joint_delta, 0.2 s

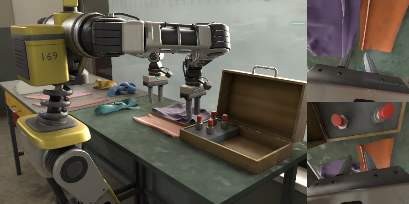R joints 88 25 -110 84 -91 69 -34, 479 -108 828, 0 -1 -100, -100 -8 0, 37. L joints 81 30 -100 87 83 -76 -39, 477 132 834, 0 1 -100, -99 12 0, 38. Torso joints 406. Base. Camera -343 -896 1207, 59 76 -28, 78 -62 -1

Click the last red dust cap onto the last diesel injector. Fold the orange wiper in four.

R519508508530508517485503 L511506505514506489468500 B500500500
